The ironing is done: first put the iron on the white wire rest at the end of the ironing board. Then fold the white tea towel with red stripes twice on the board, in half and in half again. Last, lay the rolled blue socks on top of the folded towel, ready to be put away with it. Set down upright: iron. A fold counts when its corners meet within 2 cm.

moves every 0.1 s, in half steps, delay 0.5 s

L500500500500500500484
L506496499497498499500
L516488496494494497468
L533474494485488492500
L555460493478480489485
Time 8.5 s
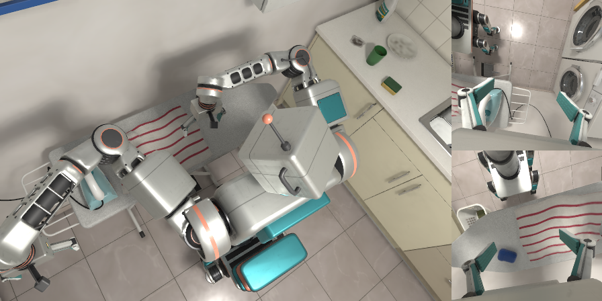C564 R520763395500600500414500449144e595698433 L412746267500600500414500449144e449700340

L580442494467468486500
L604426499459458483481
L616416506451450481500
L625412513448444482500
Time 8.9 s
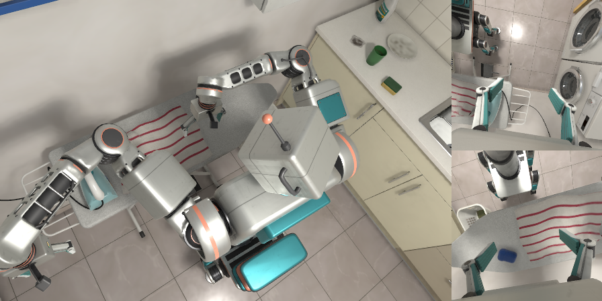C564 R520763395500600500414500449144e595698433 L414745266501600497415500447112e449701341

L625414518446440483500
L625418522446438483500
L624422525446436483500
L623424532444434484500
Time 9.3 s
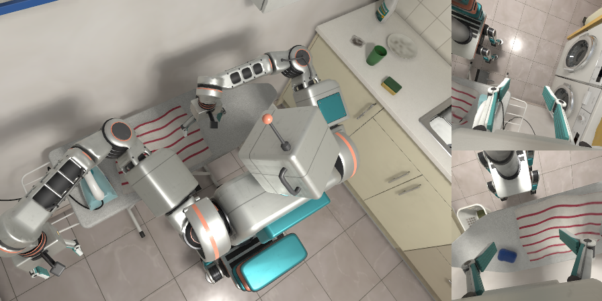C564 R520763395500600500414500449144e595698433 L428734266512597479427494432080e454705349

L621426536444432484500
L616428543447432485500
L610430550450432488500
L606434559454430490500
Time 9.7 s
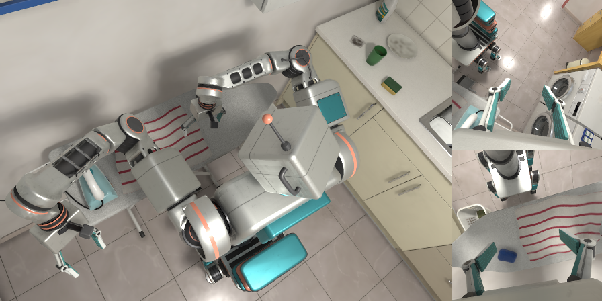C564 R520763395500600500414500449144e595698433 L450720270532584456454474415080e459714358

L604438572456426494500
L600444585457424496500e497522499
L591454599460422501500e501516502
L580466609464422505500
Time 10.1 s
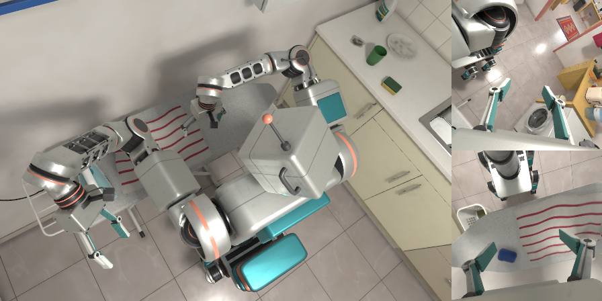C564 R520763395500600500414500449144e595698433 L466710275552570450479453414080e460724361

L563480607471428509500e489516492
L544492592478440509500e443546453
L527500576483450511500e395572400
L518506568486458512500e368582357
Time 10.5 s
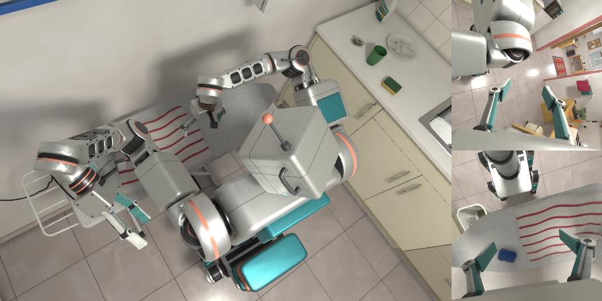C564 R520763395500600500414500449144e595698433 L484700290573557462515432428080e460729361

L511512569487460514500e366568329
L505520574488458516500e379546311
L501526579487458518500e401524317
L491532582487456518500e423506330
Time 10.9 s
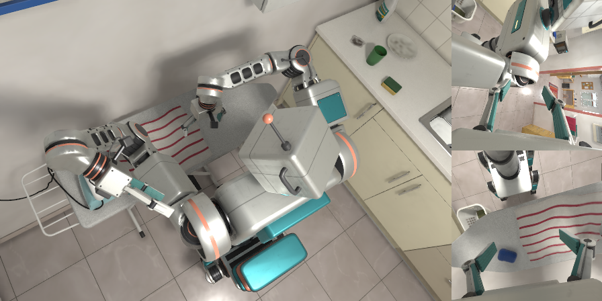C564 R520763395500600500414500449144e595698433 L491698304579558479540426446080e455734356

L477546589485450524500e438486323
L460562600485442531500e449462305
L434580605481438537500e462442287
L408596601480436543500e480428296
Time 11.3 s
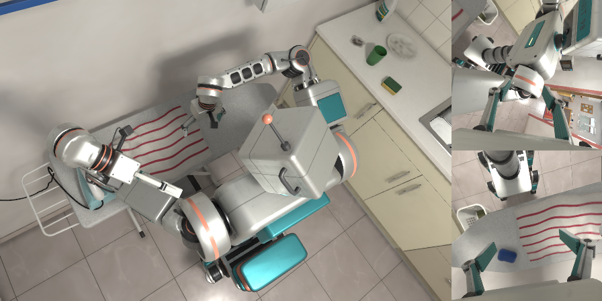C564 R520763395500600500414500449144e595698433 L493701316577564491556427462080e435743330

L385606590481438542500e497430323
L371610577482444539500e507446367
L363610561483450536500
L359608550485456535500
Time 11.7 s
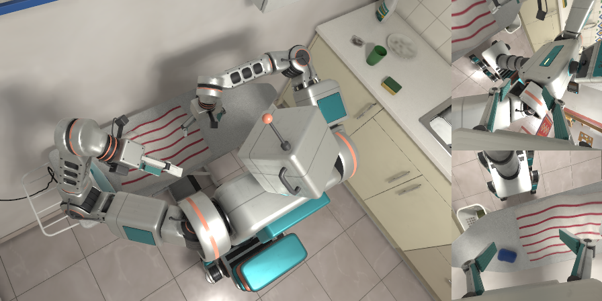C564 R520763395500600500414500449144e595698433 L487711332566575505575435488080e426739301

L359606541485460535500
L357606537485464535500
L354606532484466533500
L349608528485470535500
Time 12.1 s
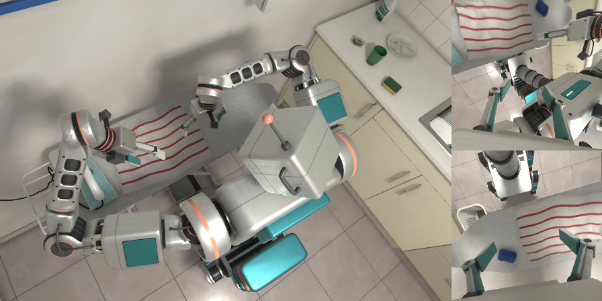C564 R520763395500600500414500449144e595697433 L470725343548587512585450515080e426729278

L350604521483472536500
L354600514483476536500
L370586508484480533500
L389572500486484530500
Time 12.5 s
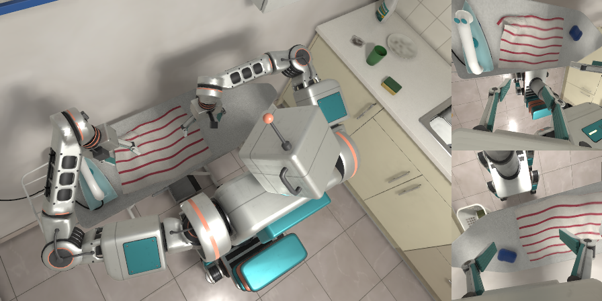C564 R520763395500600500414500449144e595697433 L448742350530595511587468537080e427729273

L415552498490490524500e498500501
L439536496493492517500e499492498
L464520496e501494497
hold
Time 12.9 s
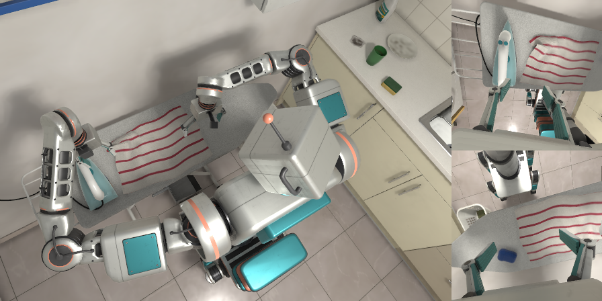C564 R520763395500600500414500449144e595697433 L424760353510599504585490552080e427730274

L493502499
L497500499499500503500
hold
hold
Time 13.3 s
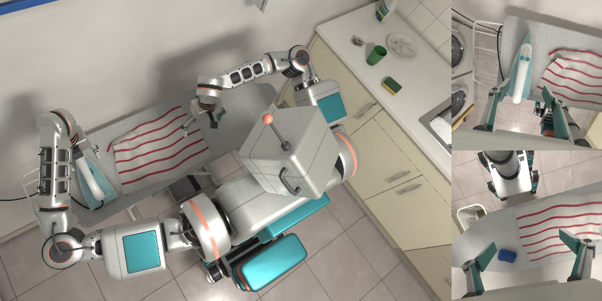C564 R520763395500600500414500449144e595698433 L415766352502600500583499555080e427730274

hold
L497520499500500500494
L496544497500500500483
L493578495
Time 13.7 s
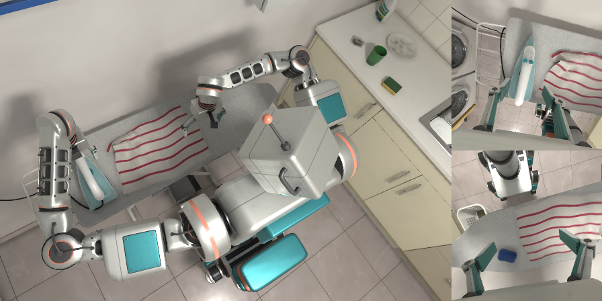C564 R520763395500600500414500449144e595698433 L414766352500600500583500556080e427730274

L492596493500502500476
L492594493
L495576496
L496548497
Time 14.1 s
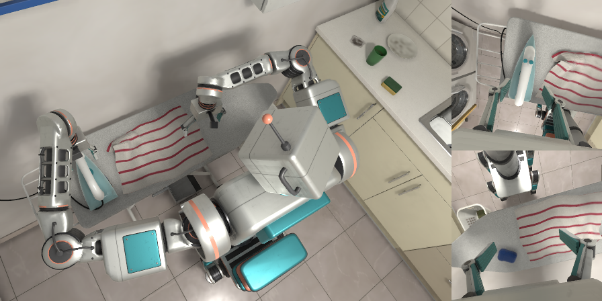C564 R520763395500600500414500449144e595698433 L413768352500600500583500556080e427731274

L499524498
hold
L500502500
hold
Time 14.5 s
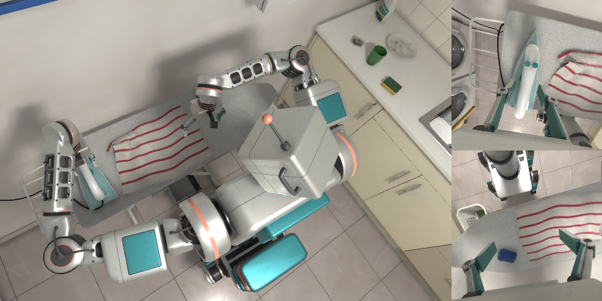C564 R520763395500600500414500449144e595698433 L412782351500600499584500555056e427735270

hold
L500500500500500500460
L500500500500500500460
L500500500500500500460
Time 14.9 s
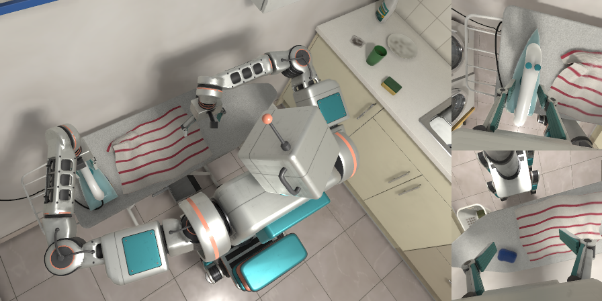C564 R520763395500600500414500449144e595698433 L412785351500600500584500555056e428736270

L500500500500500500467
hold
L501500502500500500500
hold
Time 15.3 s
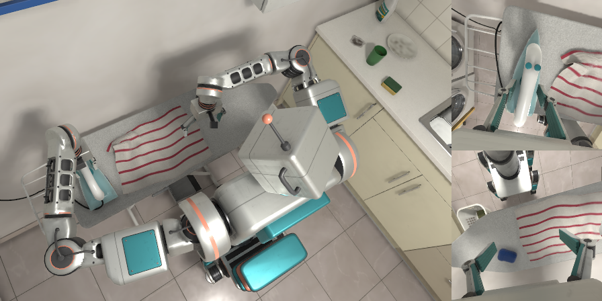C564 R520763395500600500414500449144e595698433 L412785351500600500584500555033e428736270

hold
L500480500
L496460497
L473442483
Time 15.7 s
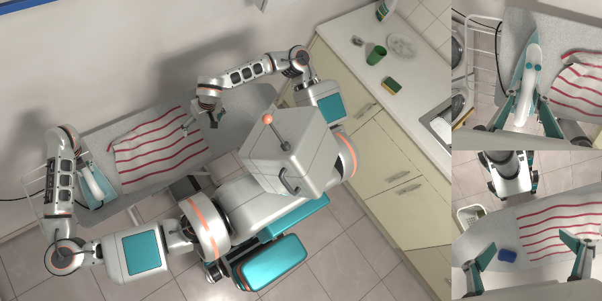C564 R520763395500600500414500449144e595698433 L412785351500600500583500555027e428736269

L446432467
L417448447
L396462433
L384478426
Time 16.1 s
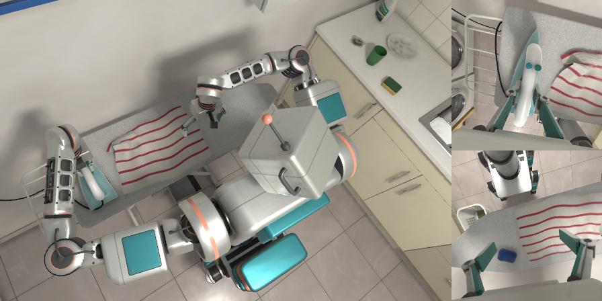C564 R519763395500600500414500449144e595698433 L412785351500600499584500555027e428736270

L380484423
L380490423
L386500427
L407520440
